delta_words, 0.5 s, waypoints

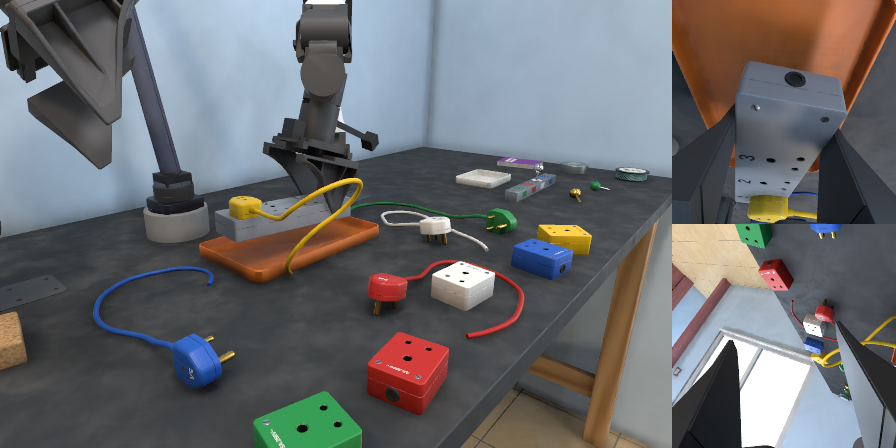R -178 46 349, 67 74 -9, -49 53 69, 75. L -20 199 692, -22 96 -19, 63 -1 -78, 62. Camera 259, 0 32 95, 100 0 0

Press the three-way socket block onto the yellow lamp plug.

R tipaway 0 close 1 L down 7 away 4 tipaway 0 close 10
